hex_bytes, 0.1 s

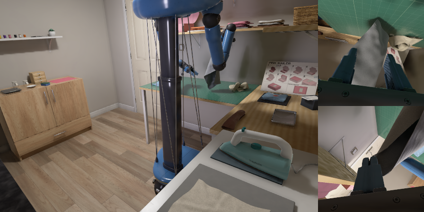R 543 100 1828, -18 48 86, -43 74 -51, 2. L 363 423 1977, 66 50 -56, 65 0 76, 51. Base. Camera 1380, -2 36 93, 100 6 0

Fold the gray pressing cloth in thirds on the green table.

7F78077FC7B378D89EF88800800800800800800757800800800
